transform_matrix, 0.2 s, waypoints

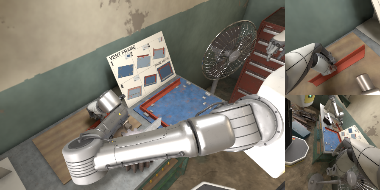R 346 -431 263, 0 0 -100, 31 95 0, 31, tips 13 18 134, 16 83 136, 7 47 80, -11 44 71. L 622 430 31, 0 0 -100, -93 -38 0, 0, tips 17 -43 134, 26 -57 135, 7 -57 135, -11 -45 61. Base. Camera -77 603 834, 63 -38 -68, -52 -86 0
right matrix: -0.952 0.305 -0.002 0.346 0.305 0.952 0.000 -0.431 0.002 -0.001 -1.000 0.263; gripper: 0.031; thumb: 0.013 0.018 0.134; index: 0.016 0.083 0.136; middle: 0.007 0.047 0.080; ring: -0.011 0.044 0.071
left matrix: 0.378 -0.926 -0.002 0.622 -0.926 -0.378 -0.002 0.430 0.001 0.002 -1.000 0.031; gripper: 0.000; thumb: 0.017 -0.043 0.134; index: 0.026 -0.057 0.135; middle: 0.007 -0.057 0.135; ring: -0.011 -0.045 0.061
base: 0.000 0.000 0.000

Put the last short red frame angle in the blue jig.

right matrix: -0.952 0.305 -0.003 0.346 0.305 0.952 0.000 -0.431 0.002 -0.001 -1.000 0.263; gripper: 0.032; thumb: 0.013 0.017 0.135
left matrix: 0.378 -0.926 -0.001 0.622 -0.926 -0.378 -0.002 0.430 0.001 0.002 -1.000 0.035; thumb: 0.019 -0.063 0.125; index: 0.023 -0.047 0.131; middle: 0.006 -0.047 0.130; ring: -0.011 -0.046 0.060
